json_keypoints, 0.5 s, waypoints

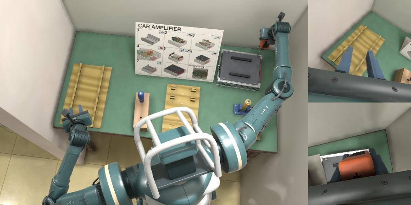R 507 -698 209, 32 -17 -93, -47 -88 0, 42. L 452 288 282, 82 -1 -58, -1 -100 1, 30. Base. Camera -93 105 1539, 34 -11 -93, -35 -94 -2
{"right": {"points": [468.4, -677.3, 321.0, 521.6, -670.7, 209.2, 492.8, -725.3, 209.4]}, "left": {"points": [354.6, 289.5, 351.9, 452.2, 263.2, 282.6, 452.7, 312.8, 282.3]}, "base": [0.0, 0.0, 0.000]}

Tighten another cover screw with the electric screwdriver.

{"right": {"points": [468.2, -678.3, 313.6, 519.2, -675.2, 202.0, 495.1, -721.1, 201.7]}, "left": {"points": [355.5, 288.5, 352.0, 453.0, 262.3, 282.5, 453.5, 311.9, 282.3]}, "base": [0.0, 0.1, 0.000]}
